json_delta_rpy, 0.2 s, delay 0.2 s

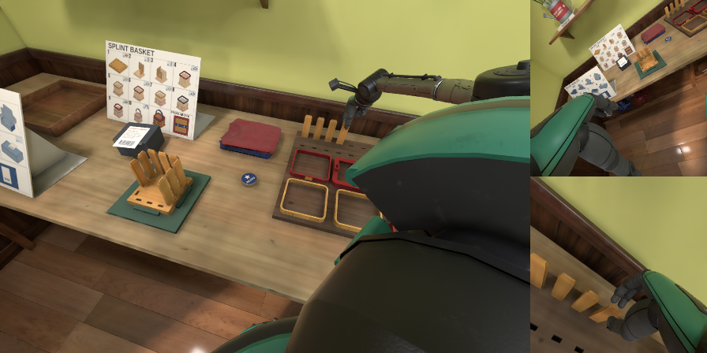R 367 -772 114, -1 -1 -100, 51 -86 0, 20, tips 15 29 124, 24 64 126, 6 64 125, -10 40 66, -21 39 59. L 361 457 487, 0 1 -100, -66 75 1, 96, tips 15 12 123, 21 -106 124, 4 -106 125, -13 -107 122, -28 -104 102. Base. Head -44 45. Camera 86 -57 564, 47 -49 -73, -69 -72 4

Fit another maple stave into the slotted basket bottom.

{}
